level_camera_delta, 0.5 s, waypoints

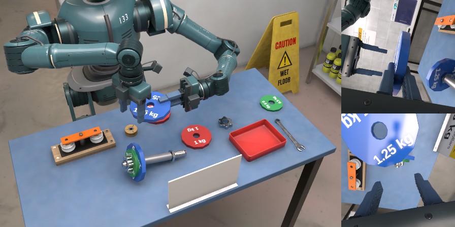R -113 772 808, -4 100 -4, 76 1 -65, 60. L -26 813 899, -91 3 -41, 2 100 2, 14. Base. Camera 1056, 0 69 72, 100 0 0

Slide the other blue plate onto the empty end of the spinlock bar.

R538518426494517507500 L613442529499499502486 B499500500
